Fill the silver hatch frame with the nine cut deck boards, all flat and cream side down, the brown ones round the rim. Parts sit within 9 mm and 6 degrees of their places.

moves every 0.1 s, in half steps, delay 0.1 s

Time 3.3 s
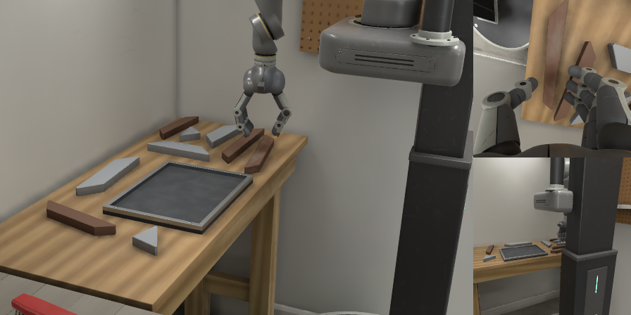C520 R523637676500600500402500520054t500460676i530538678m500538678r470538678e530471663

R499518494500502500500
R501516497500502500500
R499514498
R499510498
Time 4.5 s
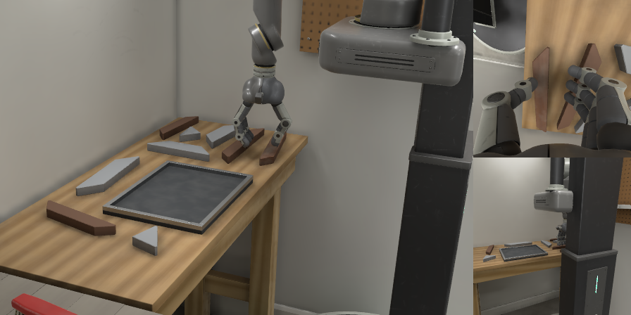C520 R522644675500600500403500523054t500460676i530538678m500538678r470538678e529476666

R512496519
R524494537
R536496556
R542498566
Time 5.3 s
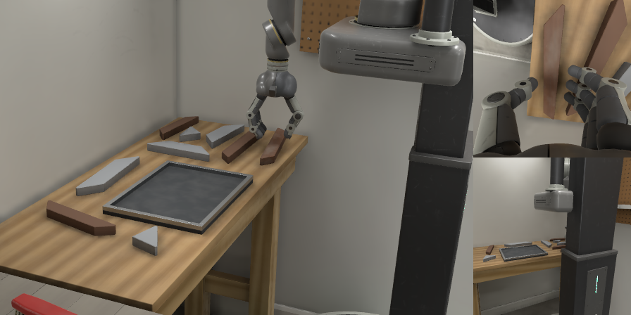C520 R533643691500600500403500523054t500460676i530538678m500538678r470538678e538477673

hold
hold
R500500500
hold
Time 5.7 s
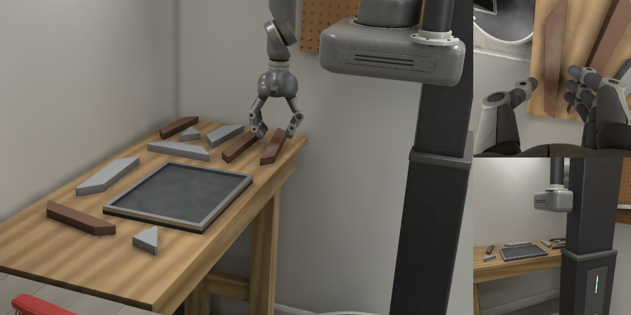C520 R533643692500600500403500523054t500460676i530538678m500538678r470538678e538477674

R500502500t500504500i500497500m500497500r500497500
R500516500t500505500i500496500m500496500r500496500
R500530500
R500532500t500505500i500496500m500496500r500496500
R498524501t500505500i500496500m500496500r500496500
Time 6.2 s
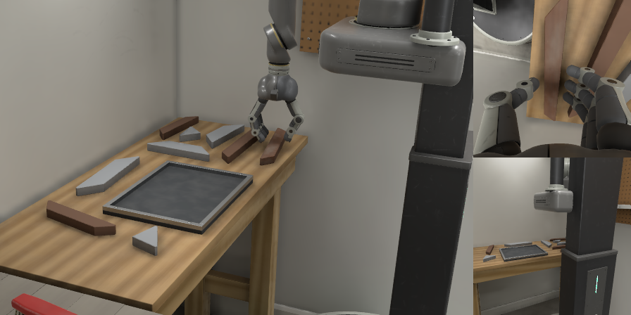C520 R533647692500600500403500523047t500464676i530534678m500534678r470534678e538480676

R499516498t500505500i500496500m500496500r500496500
R500508500t500505500i500496500m500496500r500496500
Rt500505500i500496500m500496500r500496500
Rt500505500i500496500m500496500r500496500
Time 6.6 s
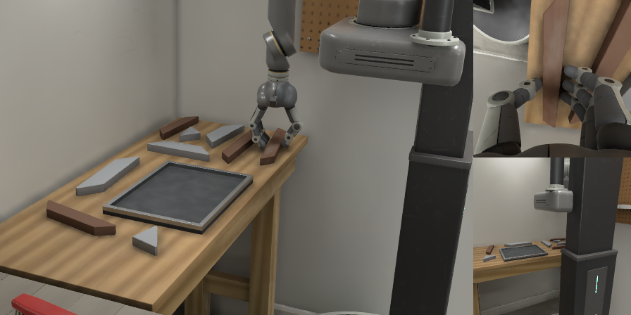C520 R533651692500600500403500523038t500469676i530530678m500530678r470530678e538484678

Rt500499500i500496500m500496500r500496500
Ri500496500m500496500r500496500
R500496500t500504499i500499500m500499500r500499500
R502488499t500512496i500498499m500498499r500498499
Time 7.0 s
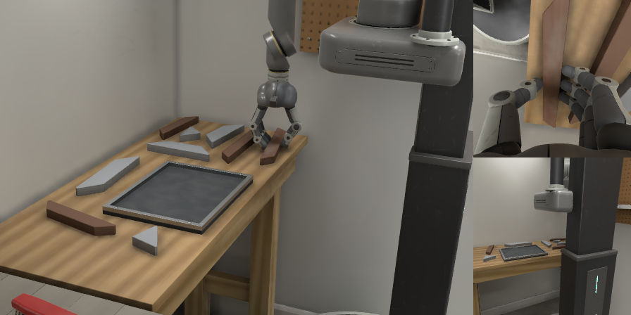C520 R533651692500600500403500523033t500469676i530526678m500526678r470526678e538484678

R500468500t500519494i500496498m500496498r500496498
R500450500t500517494i500493498m500493498r500493498
R499448498t500511497i500494499m500494499r500494499e494454467
R499454498t500507498i500494499m500494499r500494499e492460468
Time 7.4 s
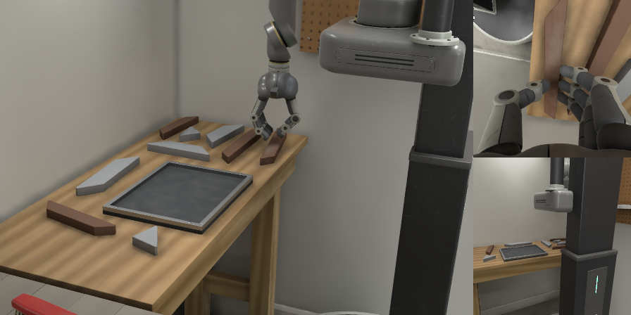C520 R533643692500600500403500523012t500486671i530521676m500521676r470521676e538478674

R500474500t500494505i500500502m500500502r500500502e496476480
R500492500t500494505i500500502m500500502r500500502
Rt500495505i500499502m500499502r500499502
Rt500500503i500497501m500497501r500497501
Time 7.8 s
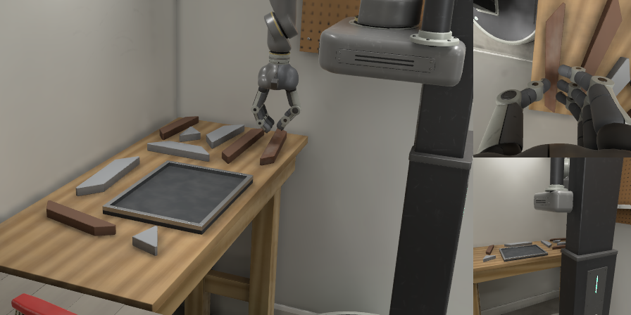C520 R533638692500600500403500523012t500484674i530519678m500519678r470519678e538473670

Rt500502501i500496500m500496500r500496500
Rt500504500i500495500m500495500r500495500
Rt500505500i500495500m500495500r500495500
Rt500505500i500495500m500495500r500495500
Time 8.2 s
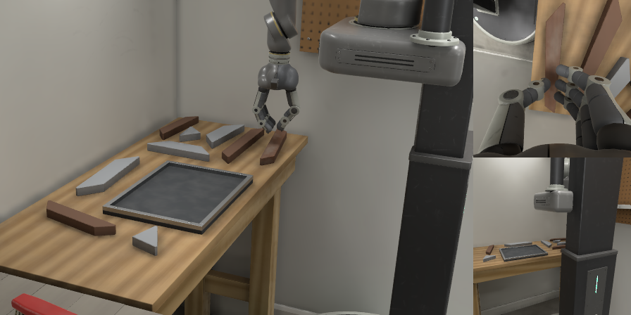C520 R533638692500600500403500523006t500486676i530515678m500515678r470515678e538473670

Rt500502500i500499500m500499500r500499500
Rt500488500i500509500m500509500r500509500
R500502500t500479500i500517500m500517500r500517500
Rt500473500i500521500m500521500r500521500
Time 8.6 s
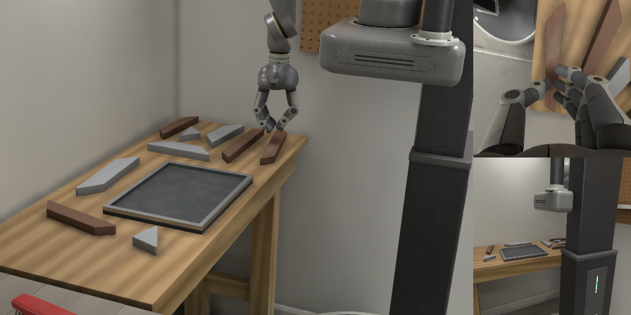C520 R533638692500600500403500523009t500484676i530516678m500516678r470516678e538473670

R500504500i500518500m500518500r500518500
R500504500
R500506500
R500506500
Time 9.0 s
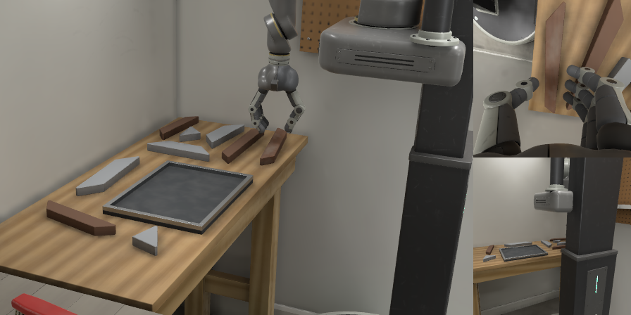C520 R533639692500600500403500523052t500461676i530536678m500536678r470536678e538473671

R500506500i500501500
R500504500
R498506501
R498506501
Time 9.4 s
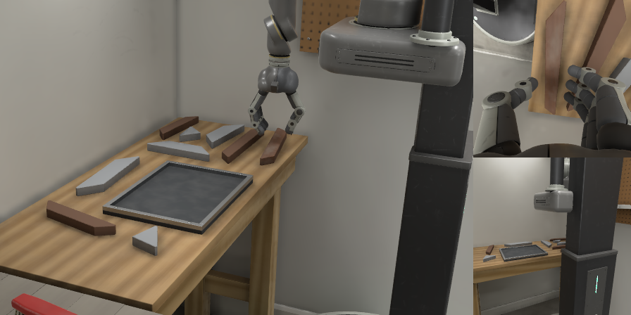C520 R533640692500600500403500523054t500460676i530537678m500537678r470537678e538474671

R500506500
R500504500
R500504500
R500504500
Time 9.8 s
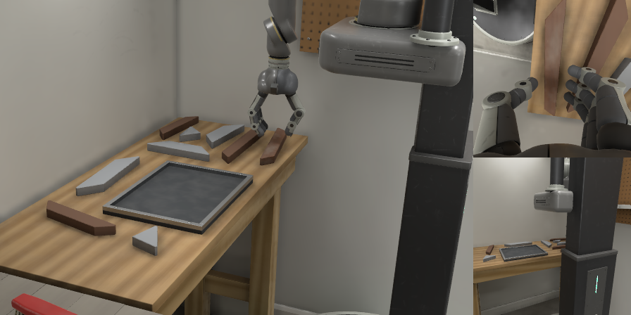C520 R533642692500600500403500523054t500460676i530537678m500537678r470537678e537476672

R500504500
R500504500
R502504499
R502504499
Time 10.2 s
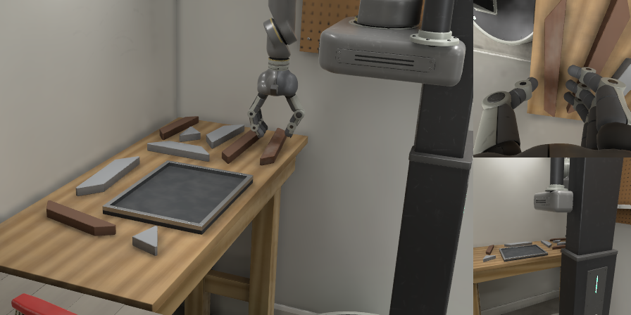C520 R533643692500600500403500523054t500460676i530537678m500537678r470537678e537476673

R500506500
hold
R500502500
hold
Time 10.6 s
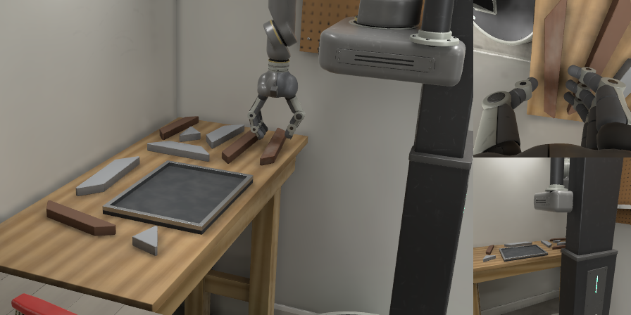C520 R533644692500600500403500523054t500460676i530537678m500537678r470537678e538477673

hold
R500502500t500501500i500499500m500499500r500499500
R501518502t500505500i500495500m500495500r500495500
R503534505
R503534505t500505500i500495500m500495500r500495500
R501526502t500505500i500495500m500495500r500495500
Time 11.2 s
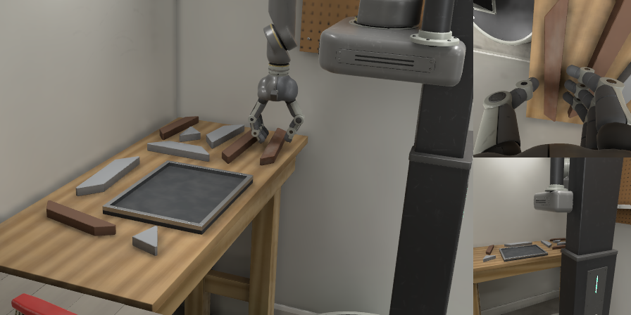C520 R534647693500600500403500523048t500463676i530534678m500534678r470534678e538481676

R499516498t500505500i500495500m500495500r500495500
R500508500t500505500i500495500m500495500r500495500
Rt500505500i500495500m500495500r500495500
Rt500505500i500495500m500495500r500495500
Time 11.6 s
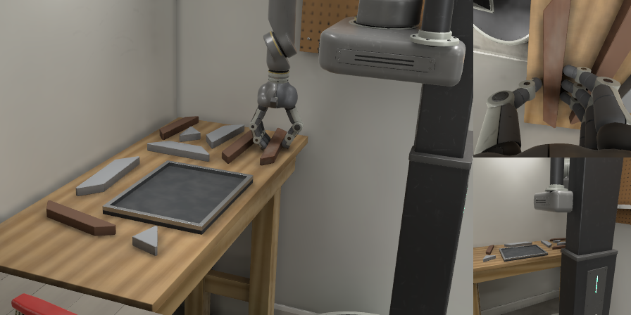C520 R534651693500600500403500523037t500468676i530528678m500528678r470528678e538485678

Rt500505500i500495500m500495500r500495500
Rt500503499i500499499m500499499r500499499
R500496500t500510497i500496499m500496499r500496499
R500488500t500516494i500493497m500493497r500493497
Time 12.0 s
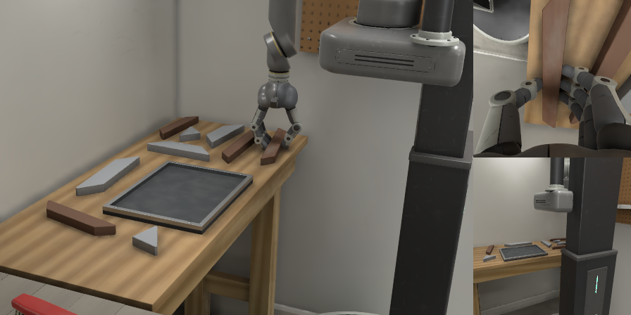C520 R534651693500600500403500523032t500470676i530525678m500525678r470525678e538485678

R500466500t500518493i500491497m500491497r500491497
R500448500t500517494i500490497m500490497r500490497
R499442498
R499448498
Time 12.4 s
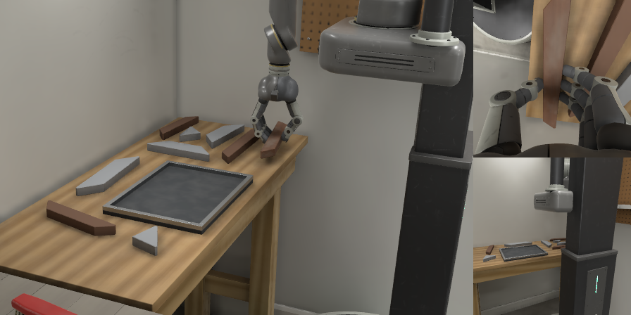C520 R534645693500600500403500523029t500473675i530525678m500525678r470525678e538479675

R500470500
hold
R500500500
hold
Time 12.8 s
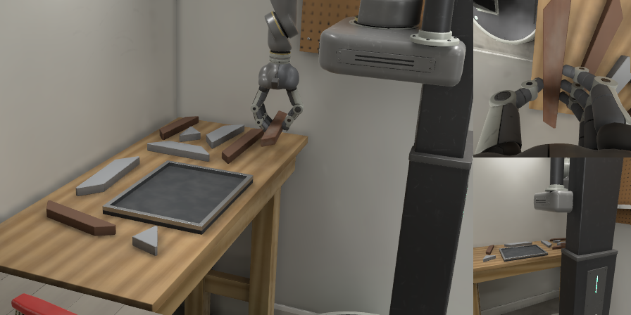C520 R534638693500600500403500523029t500473675i530525678m500525678r470525678e538473671

R498498496
R482500482
R461500464500502500500
R440500441
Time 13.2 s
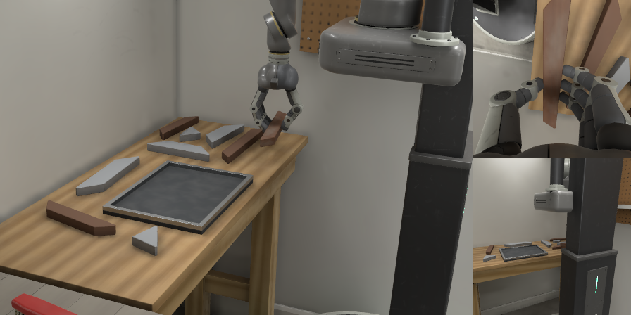C520 R532638692500600500403500523029t500473675i530525678m500525678r470525678e537473670

R423498423500504500500
R413498417
R413498417500504500500
R415500416500506500500
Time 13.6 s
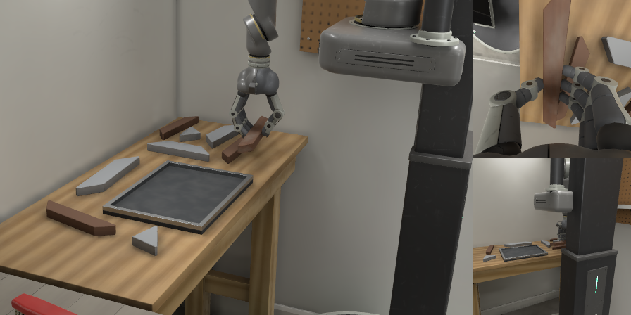C520 R516638676500600500403500526029t500473675i530525678m500525678r470525678e524472659

R412500415e429504408
R412498415500504500500e434506399
R412498415500504500500e443506395
R413500417501506502500e450510391
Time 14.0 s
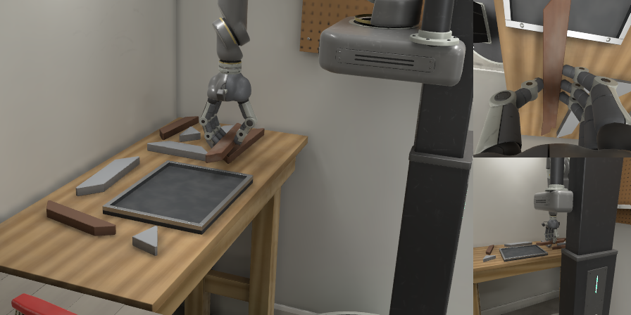C520 R497638658500600500404500529029t500473675i530525678m500525678r470525678e509473639

R415500416
R412498415498504501500
R412498415498506501500
R413500417
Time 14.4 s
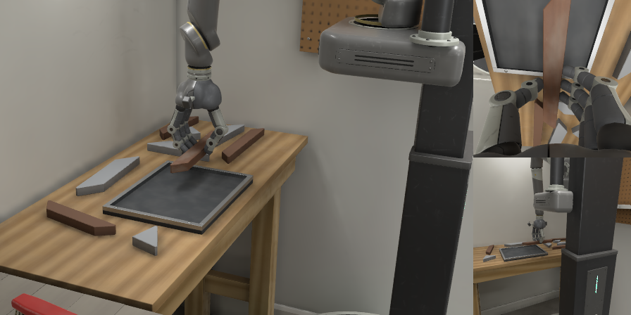C520 R478638639500600500406500533029t500473675i530525678m500525678r470525678e499476614

R413502417500504500500
R418508421501504502500
R429514429501502502500
R449522450
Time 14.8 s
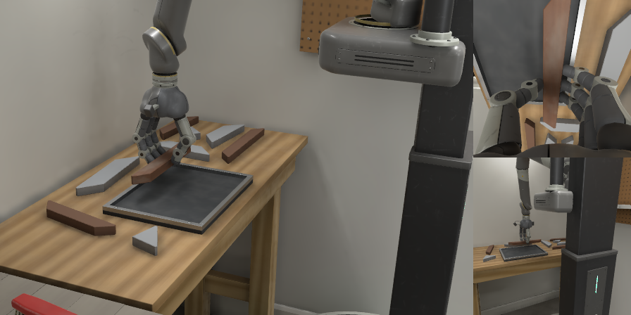C520 R459639621500600500407500536029t500473675i530525678m500525678r470525678e495482592

R468528469e488538468
R485522490e492526484
R496510497e496510500
Re498500505
